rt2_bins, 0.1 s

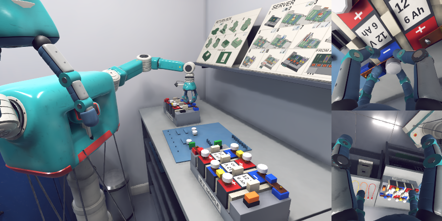R 383 -421 1276, 0 0 -100, 0 100 0, 126, tips 0 -73 123, 72 0 123, 0 72 123, -72 0 123. L 403 597 990, -1 -1 -100, -65 76 0, 30, tips 0 23 123, 23 0 123, 0 -21 122, -33 0 125. Base. Camera 587 -578 1341, -27 91 -32, 96 26 -7

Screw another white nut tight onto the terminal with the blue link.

0 129 128 128 128 128 128 0 128 128 128 128 128 128 128 128 128 128 128 128 129 128 128 127 128 166 190 128 128 128 128 128 128 128 127 129 130 128 128 128 128 128
